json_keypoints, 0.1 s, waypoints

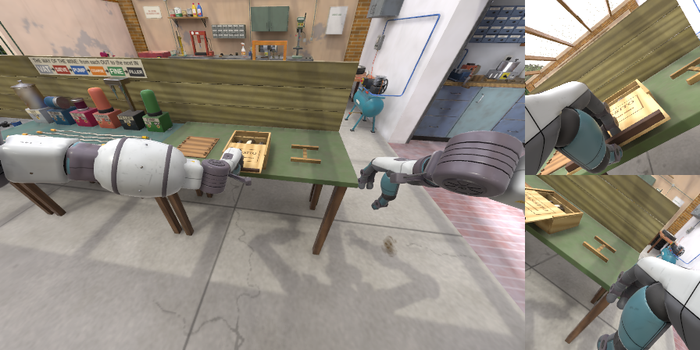R 646 -261 177, 10 1 -99, 99 10 10, 54, tips 21 21 153, 34 95 155, 9 96 154. L 818 203 92, 50 5 -86, -86 -5 -50, 9, tips 21 -44 153, 33 -73 154, 10 -74 154. Base. Camera 235 12 554, 77 11 -63, 14 -99 0
{"right": {"points": [633.9, -262.2, 296.8, 609.4, -264.5, 173.7, 682.8, -257.5, 181.3], "thumb": [21.4, 20.9, 153.2], "index": [34.2, 95.3, 154.9], "middle": [9.1, 95.5, 154.1]}, "left": {"points": [758.0, 196.9, 195.8, 805.8, 201.9, 84.9, 830.8, 203.2, 99.5], "thumb": [21.4, -44.2, 152.7], "index": [33.1, -72.8, 153.8], "middle": [9.9, -74.4, 154.0]}, "base": [0.0, 0.0, 0.000]}

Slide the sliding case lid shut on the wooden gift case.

{"right": {"points": [633.2, -261.2, 298.7, 608.7, -263.3, 175.5, 682.3, -256.2, 183.2], "thumb": [21.0, 20.3, 153.2], "index": [34.2, 95.5, 154.9], "middle": [9.1, 96.0, 155.0]}, "left": {"points": [837.4, 197.2, 196.0, 891.6, 202.9, 88.7, 908.6, 204.2, 99.2], "thumb": [23.5, -64.9, 145.3], "index": [32.1, -64.0, 151.0], "middle": [8.0, -63.5, 149.5]}, "base": [-0.3, -0.2, 0.000]}
